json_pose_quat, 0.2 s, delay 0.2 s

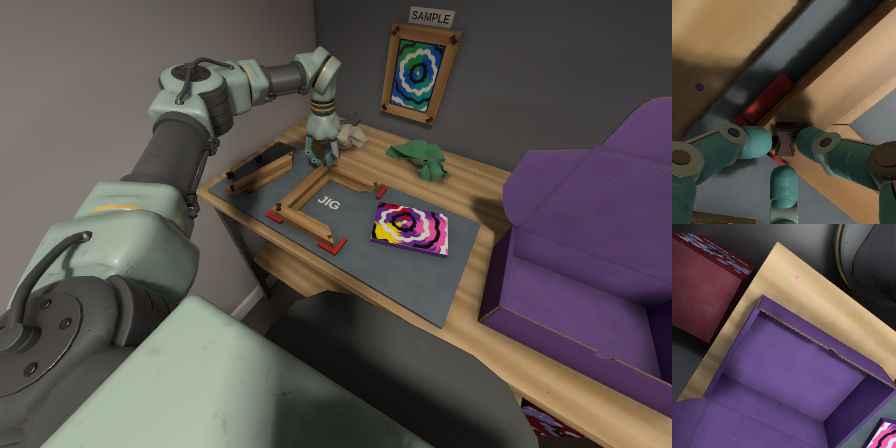R 319 -403 293, 0 0 -100, 0 100 0, 142, tips 0 -82 147, 71 41 147, -71 41 147. L 612 358 54, 0 1 -100, -34 -94 -1, 19, tips 0 18 147, 16 -8 146, -15 -9 146. Base. Head 29 50. Camera 92 36 492, 56 31 -77, 48 -88 0
{"right": {"position": [0.319, -0.403, 0.293], "rotation": [0.000, -0.001, -1.000, -0.001], "gripper": 0.142, "thumb": [0.000, -0.082, 0.147], "index": [0.071, 0.041, 0.147], "middle": [-0.071, 0.041, 0.147]}, "left": {"position": [0.612, 0.358, 0.054], "rotation": [0.004, -0.985, 0.173, -0.001], "gripper": 0.019, "thumb": [0.000, 0.018, 0.147], "index": [0.016, -0.008, 0.146], "middle": [-0.015, -0.009, 0.146]}, "base": [0.000, 0.000, 0.000], "head": [0.498, 0.878]}

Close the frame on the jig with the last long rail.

{"left": {"position": [0.592, 0.386, 0.084], "rotation": [0.004, -0.986, 0.170, 0.000], "gripper": 0.031, "thumb": [0.000, 0.026, 0.146], "index": [0.023, -0.014, 0.146], "middle": [-0.023, -0.013, 0.146]}, "head": [0.497, 0.877]}
